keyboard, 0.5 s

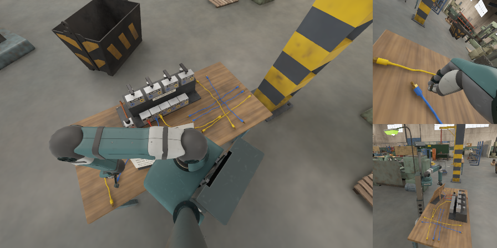R -465 934 104, 0 100 -5, -100 0 1, 0, tips 15 41 124, 21 51 126, 4 50 125. Base. Head -51 63. Camera 1811, 0 89 45, 100 0 0

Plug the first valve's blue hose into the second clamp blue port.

> z24 thumb 0 -20 1 index 1 20 1 middle 0 19 1
